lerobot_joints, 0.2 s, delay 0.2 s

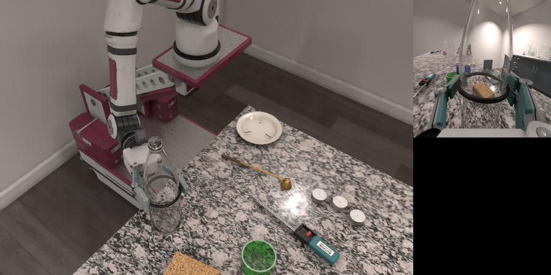R joints 79 51 7 106 124 72 11, 622 -574 1048, 92 -38 -1, -38 -92 7, 81. Torso joints 441. Camera 986 -895 1752, -41 54 -74, 79 61 0
{"j1.pos": 78.7, "j2.pos": 51.3, "j3.pos": 7.2, "j4.pos": 106.0, "j5.pos": 124.5, "j6.pos": 71.5, "j7.pos": 11.3, "grip.pos": 67, "t1.pos": 441.3}

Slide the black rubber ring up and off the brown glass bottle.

{"j1.pos": 79.1, "j2.pos": 51.2, "j3.pos": 7.7, "j4.pos": 105.8, "j5.pos": 124.2, "j6.pos": 71.1, "j7.pos": 14.3, "grip.pos": 60, "t1.pos": 441.3}
